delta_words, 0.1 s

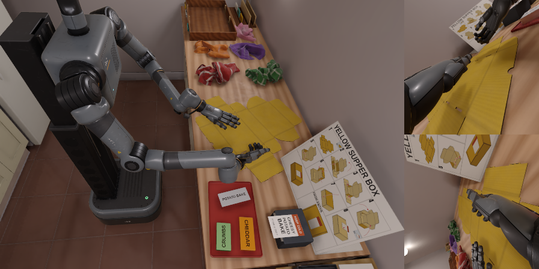R 270 798 625, 20 -20 96, 72 70 0, 0, tips 67 95 79, 27 81 105, 6 85 111, -16 79 106. L 139 905 774, 36 93 -10, -88 38 27, 28, tips 58 -103 74, 33 -143 96, 6 -153 101, -22 -144 97. Base. Camera 1743, 5 78 62, 100 -6 0

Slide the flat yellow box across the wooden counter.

R right 0t500500500i500500500m500500500r500500500 L right 10 down 10 near 13 ccw 3 close 1t500500500i499500500m500500500r500500500 B500500500
